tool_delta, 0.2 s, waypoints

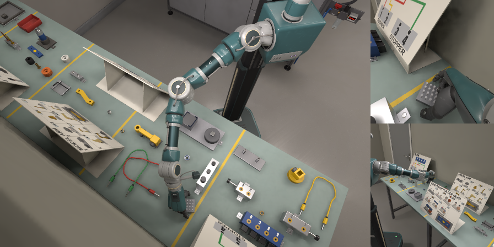R 16 1058 132, 33 94 -3, -6 -1 -100, 53, tips 15 0 124, 15 94 125, 6 44 74, -10 40 66, -22 39 60. Base. Camera 1076, 0 89 45, 100 0 0

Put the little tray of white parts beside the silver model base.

R499499502500500500485t500512500i500489500m500500500r500500500l500500500 B500500500
